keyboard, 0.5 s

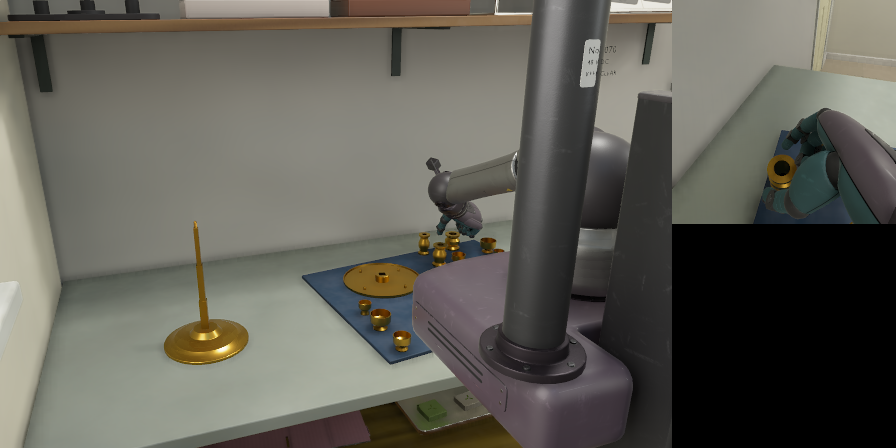R 289 508 1374, -22 79 57, 93 0 37, 33, tips 15 14 124, 15 80 125, 6 43 74, -10 40 66, -21 39 59. Base. Camera 569, 0 34 94, 100 1 0

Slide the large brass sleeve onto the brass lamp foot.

> d1 f23 x12 thumb 0 8 0 index 0 -10 0
